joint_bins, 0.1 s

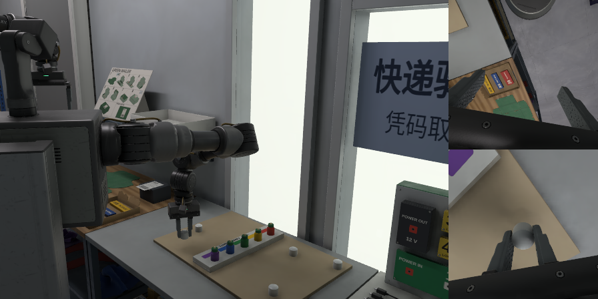R joints 78 67 -107 123 -68 -19 137, 352 -413 71, 1 0 -100, -10 100 0, 29. L joints 159 -5 -137 92 -28 67 -164, 456 27 540, 0 0 -100, 0 100 0, 110. Torso joints 805. Base. Camera -973 -304 737, 95 -19 -25, -19 -98 0

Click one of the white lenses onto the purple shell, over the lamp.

128 141 129 136 127 127 123 43 128 128 128 128 128 128 128 255 128 128 128 128
